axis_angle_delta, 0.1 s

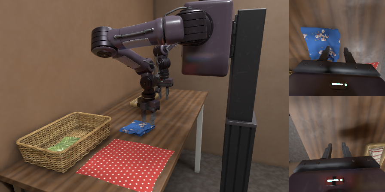R 316 -239 112, -1 0 -100, 100 0 -1, 33. L 312 23 60, 5 -2 -100, -95 30 -5, 47. Base. Camera -73 930 489, 39 -88 -29, -92 -40 -3

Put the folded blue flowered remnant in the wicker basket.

right position: 0.0 0.1 0.0
left position: 0.3 0.0 -1.8; rotation: 0.90 0.43 -0.05 0.1
base: 0.0 0.0 0.0
